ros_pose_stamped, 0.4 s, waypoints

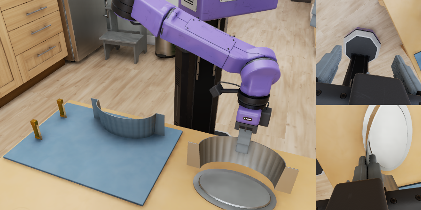R 542 -285 845, 7 -7 -99, 68 -73 10, 6. L 480 -13 1109, 0 0 -100, 0 -100 0, 94. Base. Camera 959 -703 1349, -75 34 -56, 42 91 -1
right_pose: {position: {x: 0.5423, y: -0.2845, z: 0.8454}, orientation: {x: 0.929, y: 0.366, z: 0.019, w: 0.047}}
right_gripper: {position: 0.0062}
left_pose: {position: {x: 0.4805, y: -0.0129, z: 1.1094}, orientation: {x: -1.000, y: 0.000, z: 0.000, w: 0.000}}
left_gripper: {position: 0.0940}
base: {forward: 0.0000, left: 0.0000, turn_left: 0.000}

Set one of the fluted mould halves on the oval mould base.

right_pose: {position: {x: 0.5439, y: -0.2865, z: 0.8275}, orientation: {x: 0.929, y: 0.366, z: 0.022, w: 0.050}}
right_gripper: {position: 0.0000}
left_pose: {position: {x: 0.4802, y: -0.0129, z: 1.1095}, orientation: {x: -1.000, y: 0.000, z: 0.000, w: 0.000}}
